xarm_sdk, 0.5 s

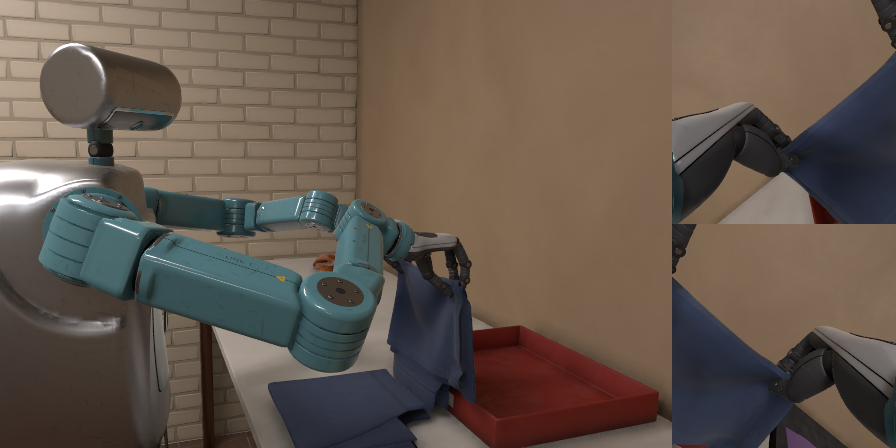R 645 -110 270, 50 -1 -87, 87 -1 50, 4, tips 15 31 124, 21 49 125, 7 51 126. L 646 95 267, 50 -1 -87, -87 1 -50, 3, tips 15 -33 125, 22 -51 126, 5 -51 125. Base. Camera 117 -970 520, 33 93 -14, 94 -33 1
right.set_servo_cartesian([644.7, -110.0, 269.6, 150.1, 0.4, 89.4])
right.set_gripper_position(38)
right.move_thumb(15.0, 30.9, 124.4)
right.move_index(20.9, 49.3, 125.3)
right.move_middle(6.5, 50.9, 126.2)
left.set_servo_cartesian([646.5, 95.1, 267.5, -150.3, -0.2, -90.5])
left.set_gripper_position(28)
left.move_thumb(15.4, -32.8, 124.5)
left.move_index(21.7, -50.6, 125.8)
left.move_middle(4.8, -51.4, 125.4)
base.move(0.0, 0.0, 0.0)

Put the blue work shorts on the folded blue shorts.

right.set_servo_cartesian([608.9, -110.0, 257.5, 149.8, 0.0, 89.4])
right.set_gripper_position(0)
right.move_thumb(18.8, 63.7, 110.7)
right.move_index(18.7, 27.7, 114.1)
right.move_middle(5.3, 40.2, 119.8)
left.set_servo_cartesian([610.1, 95.5, 257.3, -150.2, -0.2, -90.5])
left.set_gripper_position(0)
left.move_thumb(19.2, -64.8, 111.4)
left.move_index(18.5, -28.6, 114.7)
left.move_middle(4.7, -41.6, 120.3)
base.move(0.0, 0.1, 0.0)
